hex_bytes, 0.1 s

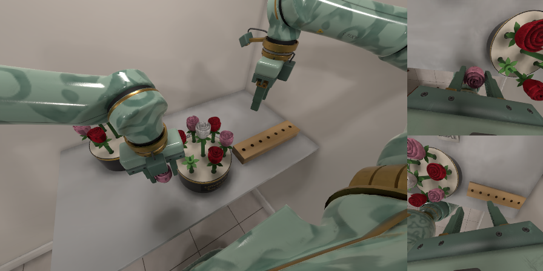R 158 258 355, -3 100 -1, 55 3 84, 54. L -98 340 171, 0 100 -1, 93 0 38, 42. Base. Camera 508, 0 76 65, 100 0 0

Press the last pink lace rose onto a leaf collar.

7C786781880080080081D8468D3771800800800A7F800800800
